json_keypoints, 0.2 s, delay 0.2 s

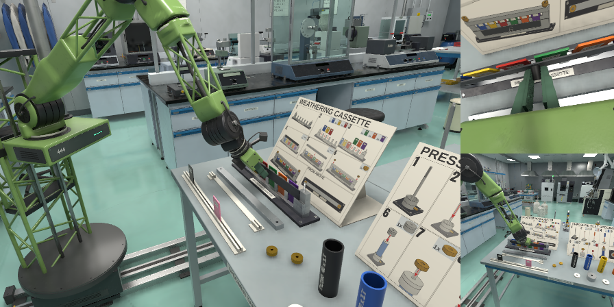R 966 7 56, 45 41 -79, 67 -74 0, 15. Base. Camera 1138 -853 519, -29 87 -40, 95 30 -4
{"arm": {"points": [911.6, -42.7, 151.0, 954.2, 19.4, 56.0, 977.6, -6.3, 56.1]}, "base": [0.0, 0.0, 0.000]}

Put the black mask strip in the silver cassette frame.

{"arm": {"points": [911.8, -42.8, 124.1, 958.9, 14.2, 29.1, 972.4, -0.5, 29.0]}}
